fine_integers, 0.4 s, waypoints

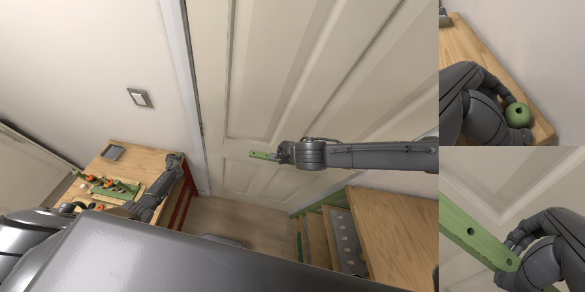R 459 -153 1097, 0 0 -100, 100 -2 0, 23, tips 12 21 104, 20 57 105, 5 58 105, -8 36 47, -18 35 43. L 537 368 814, 67 -12 -73, -17 -98 0, 20, tips 12 -17 105, 13 -62 106, 5 -37 63, -8 -34 55, -18 -33 50. Base. Head 12 54. Camera 125 15 1580, 57 12 -81, 21 -98 0
45878,-15339,109687,-22385,-22042,-31,2322,1172,2147,10420,1991,5704,10474,531,5752,10524,-822,3635,4685,-1822,3498,4255,53699,36760,81372,28527,-2525,11296,2034,1242,-1652,10454,1281,-6203,10562,483,-3689,6267,-841,-3353,5513,-1830,-3332,4960,0,0,0,2098,9437

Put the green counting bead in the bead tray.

45900,-15338,109690,-22384,-22042,-42,841,1338,3649,10018,1852,4917,10285,473,5058,10274,-829,3650,4659,-1793,3501,4256,53713,36768,81380,28530,-2522,11293,110,1292,-2277,10366,1330,-5445,10431,475,-3691,6277,-846,-3354,5518,-1792,-3331,4900,-6,-3,1,2094,9435
